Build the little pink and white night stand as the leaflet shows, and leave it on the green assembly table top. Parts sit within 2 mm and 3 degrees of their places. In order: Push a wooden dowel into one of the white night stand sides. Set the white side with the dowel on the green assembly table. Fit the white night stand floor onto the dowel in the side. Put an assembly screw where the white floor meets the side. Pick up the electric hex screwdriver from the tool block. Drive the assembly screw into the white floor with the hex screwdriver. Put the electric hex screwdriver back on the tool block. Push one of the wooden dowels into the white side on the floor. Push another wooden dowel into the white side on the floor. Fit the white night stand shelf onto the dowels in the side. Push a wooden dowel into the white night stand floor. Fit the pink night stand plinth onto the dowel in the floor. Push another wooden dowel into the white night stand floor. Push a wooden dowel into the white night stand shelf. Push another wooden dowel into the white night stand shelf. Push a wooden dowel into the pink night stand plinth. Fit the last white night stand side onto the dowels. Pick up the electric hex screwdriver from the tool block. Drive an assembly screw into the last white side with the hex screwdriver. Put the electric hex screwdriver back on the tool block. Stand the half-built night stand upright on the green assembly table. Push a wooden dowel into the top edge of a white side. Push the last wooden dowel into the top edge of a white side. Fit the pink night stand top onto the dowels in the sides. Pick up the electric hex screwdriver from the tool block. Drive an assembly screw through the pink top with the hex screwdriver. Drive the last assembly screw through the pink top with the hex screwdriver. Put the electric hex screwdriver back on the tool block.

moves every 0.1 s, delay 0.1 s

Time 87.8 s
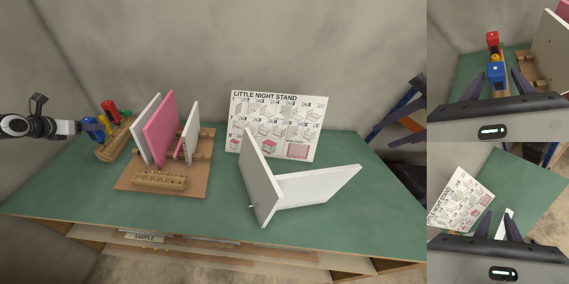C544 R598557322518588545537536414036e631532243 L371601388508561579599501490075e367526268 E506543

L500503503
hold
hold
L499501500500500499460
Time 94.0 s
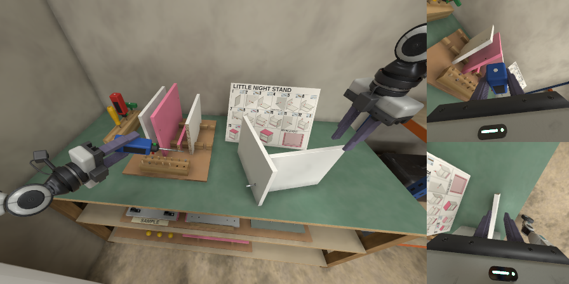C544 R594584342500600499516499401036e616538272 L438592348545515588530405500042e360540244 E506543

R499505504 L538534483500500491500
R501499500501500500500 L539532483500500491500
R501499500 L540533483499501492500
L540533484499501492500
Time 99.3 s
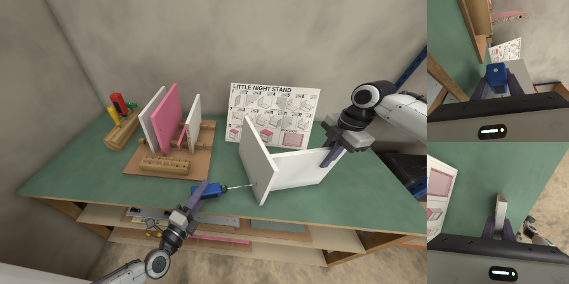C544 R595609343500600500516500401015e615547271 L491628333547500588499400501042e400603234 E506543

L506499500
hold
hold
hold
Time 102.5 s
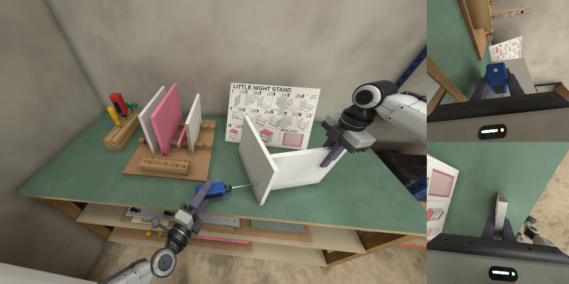C544 R595609343501600502516501401015e616547270 L495629334547501588499400502042e404605233 E506543

hold
L505497500
hold
L505497499
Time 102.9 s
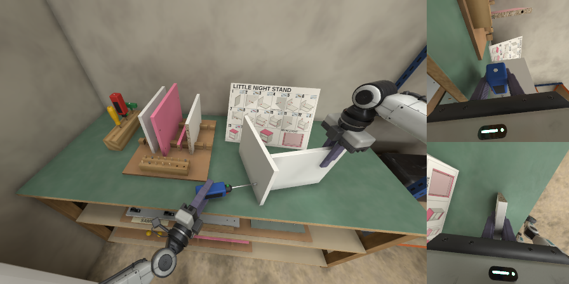C544 R595609343501600502516502401015e616547270 L495628334547502588499400502042e404605233 E506543

L505498499
hold
L505497500
hold
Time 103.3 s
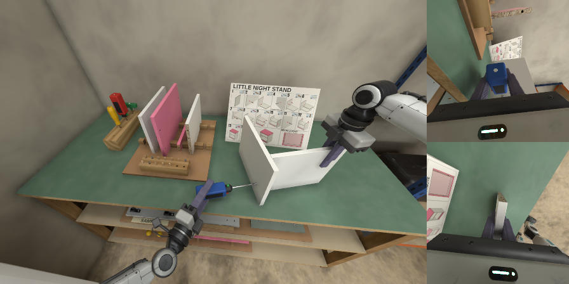C544 R595609343501600502516502401015e616547270 L495628334547502588499400503042e405605233 E506543

L505497499
hold
hold
L505497500
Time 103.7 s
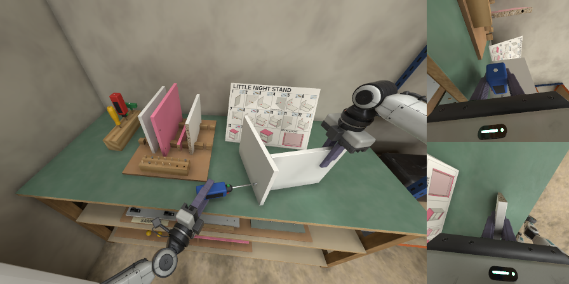C544 R595609343500600501516501401015e616547270 L496628334547502588499400503042e405605233 E506543

L505497500
hold
hold
L505497500
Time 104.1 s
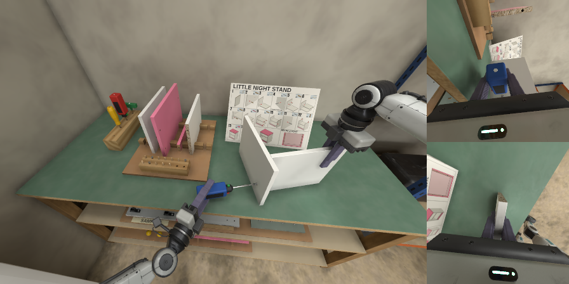C544 R595609343501600501516501401015e616547270 L496628334547502588499400503042e405605233 E506543

hold
hold
hold
L505497500
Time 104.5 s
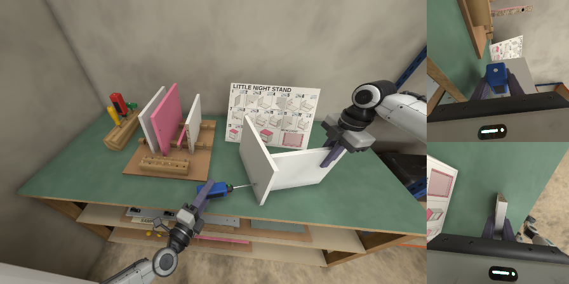C544 R595609343501600501516500401015e616547270 L496628334547502588499400503042e405605233 E506543

hold
hold
hold
L504496500
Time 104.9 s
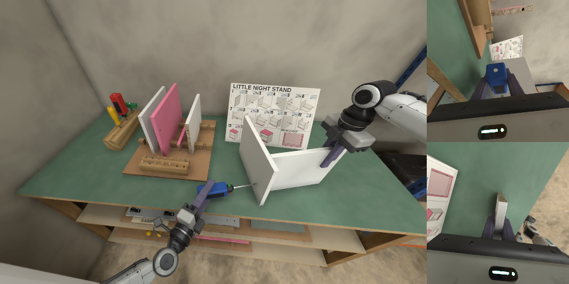C544 R595609343501600501516500401015e616547270 L496628334547502588499400503042e406605233 E506543

hold
hold
L504497500
hold
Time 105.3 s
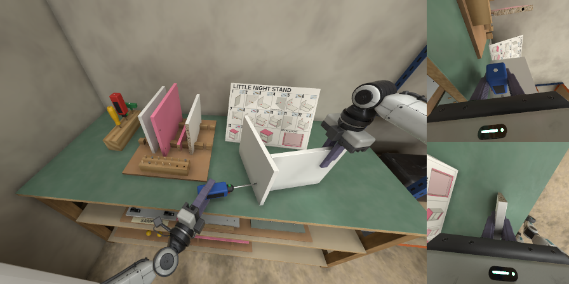C544 R595609343501600501516501401015e616547270 L497628334547502588499400503042e406605233 E506543

hold
hold
hold
R495501499
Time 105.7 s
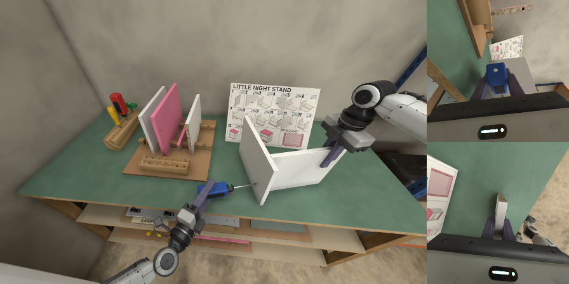C544 R595609343501600501516500401015e616547270 L497628334547502588499400503042e406605233 E506543

L505497500
L510496501
L513496501
L512496501
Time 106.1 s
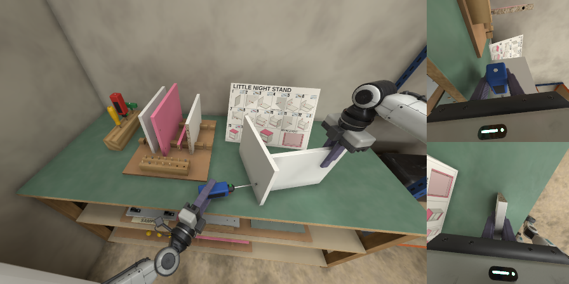C544 R596608343501600501515501401015e616547271 L498628334547502588499400503042e407606233 E506543

hold
L510496500
hold
hold
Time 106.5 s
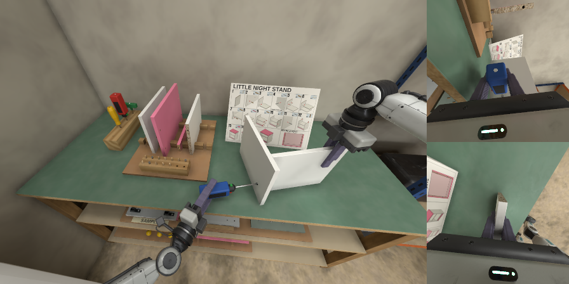C544 R596608343501600501515501401015e616547271 L498628334547502588499400503042e408606233 E506543

L510496500
hold
hold
hold
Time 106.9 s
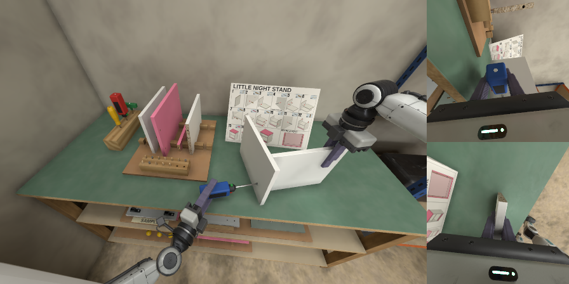C544 R596608343501600501515501401015e616547270 L499628334547503588499400504042e408606233 E506543

L510496500
hold
hold
hold
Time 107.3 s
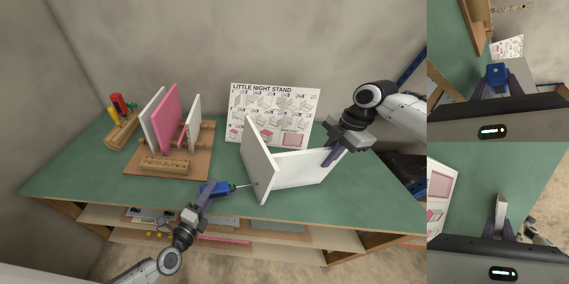C544 R596608343501600501515501401015e616547270 L499629334547503588499400504042e408606233 E506543

hold
L509496500
hold
L509496500
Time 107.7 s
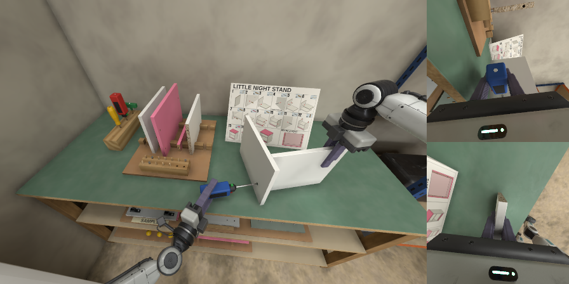C544 R596608343501600501515501401015e616547270 L499629334547503588499400504042e408606233 E506543

L509496500
L509496500
hold
L509496500
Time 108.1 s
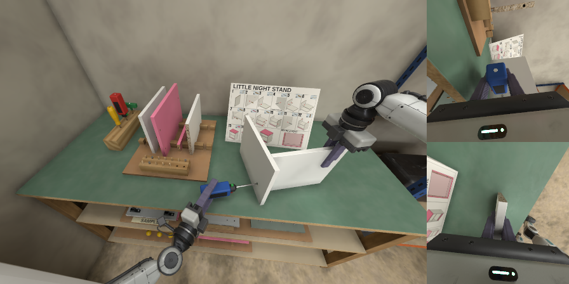C544 R596608343501600501515500401015e616547271 L499629335547503588499400504042e408606233 E506543

hold
hold
L509496500
hold
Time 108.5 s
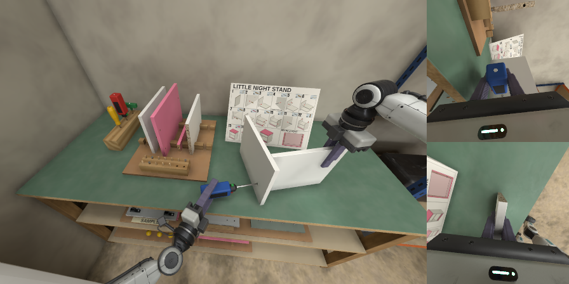C544 R596608343501600501515500401015e616547271 L499629335547503588498400504042e409607233 E506543

hold
hold
hold
L510495500
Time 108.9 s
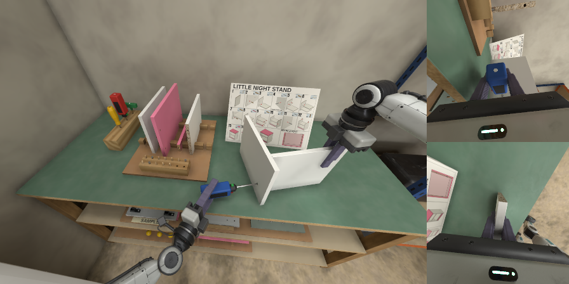C544 R596609343501600501515500401015e616547271 L499629335547503588498400505042e409607233 E506543

hold
hold
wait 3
L510496500
hold
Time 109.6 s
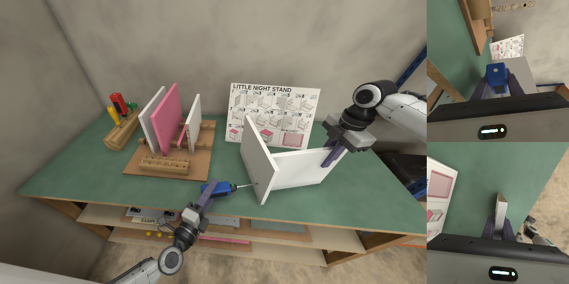C544 R596608343501600501515500401015e616547271 L500629335547503588498400504042e409607233 E506543

hold
L510495500
hold
hold
L506497500504501501500
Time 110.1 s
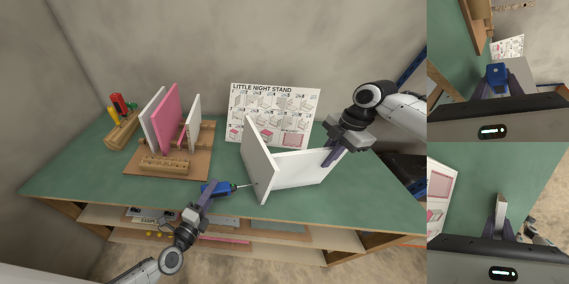C544 R596608343501600501515500401015e616547271 L500629335547503588498400504042e409607233 E506543

L502498499503501500500
L498499499502500500500
L495499499501500501500
L493499499501500501500
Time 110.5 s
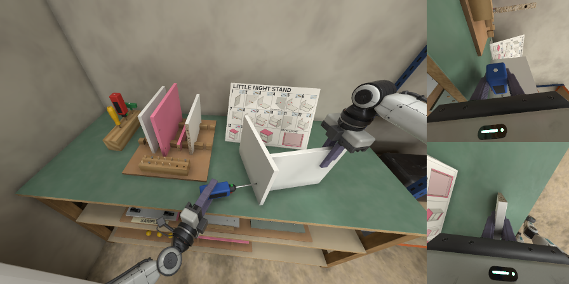C544 R594609343500600500515500401015e615548271 L498629334547504588498400506042e408606232 E506543

L489499499
L479497499
L467494502500500501500e469485502
L464484512498501501500
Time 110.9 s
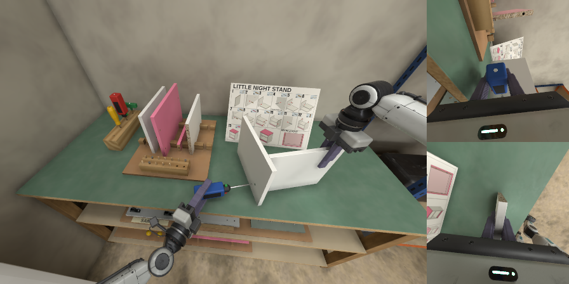C544 R593609343500600500516500401015e615548271 L490628334547504588499400505042e400602233 E506543

R500497499499500498500 L465473522497503500500
R491485497500501492500 L466466526497504500500
R481472496501501484500 L466464524497504500500
R474467495502500481500 L466462520498504500500
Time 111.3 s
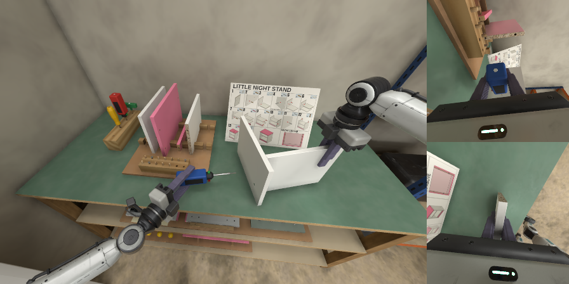C544 R589603342511599502516500401015e613545274 L474615344552509585500401510042e384592238 E506543

R472470495502500481500e480481523 L466461518499504500500
R471473497502500481500e475473526 L467459514499506499500
R472476500502498481500e469475527 L467459510499507499500
R477480507502494482500e470482524 L468459508500506499500
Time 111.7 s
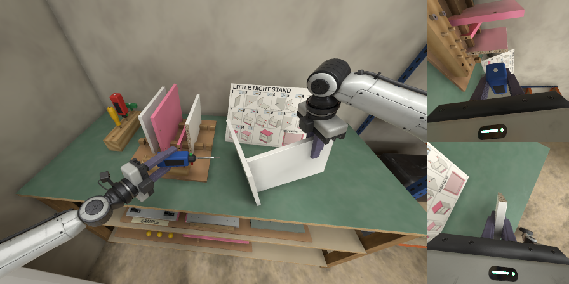C544 R576590341538592507517500401015e604536284 L459597350560511580501401513042e371574241 E506543

R482484514502491484500 L469458507500506498500
R490489521502487486500 L468458505500507498500
R495492526502484488500 L465457505501507498500e501501488
R498495527503483490500 L466455503502507498500e498495496
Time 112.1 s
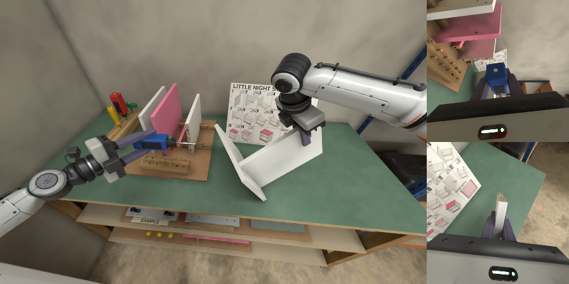C544 R571582351554582522537500407015e594531290 L444577352570510571501401513042e369573235 E506543

R498496526503483491500 L467454500502508499500e497494501
R499497526503483491500 L468455494503511499500e498496503
R500497526503482492500 L469455487504513498500e498496505
R501498524503482493500 L472456478505515498500e498497505
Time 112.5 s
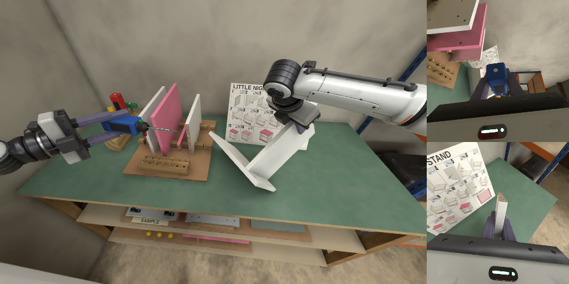C544 R570580360555574539557500418015e594529290 L432560348580507560502400510042e368570235 E506543

R501499522503482493500 L476460471505516498500
R501499520504482494500 L485474479504510498500
R502499518504483494500 L495489494502504499500
R502500516504483495500 L500498501
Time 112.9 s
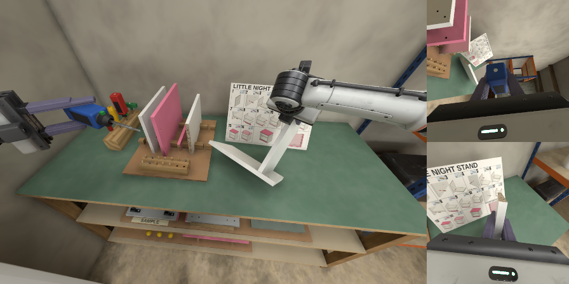C544 R571577370547563561579500439015e599528287 L425549340589503546502400504042e367569237 E506543

R502500515504483495500
R502500510505484495500
R502501505506485495500e518500485
R500502495509488494500
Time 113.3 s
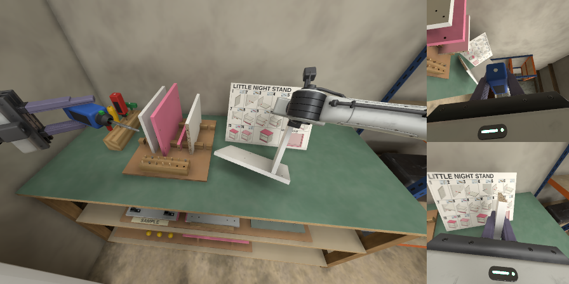C544 R571577374536553577591500458015e608530280 L425549340589503546501400504042e367569237 E506543

R497504485511491493500
R493507474511495494500
R491510467511498494500 L500499500
R490514465511500494500
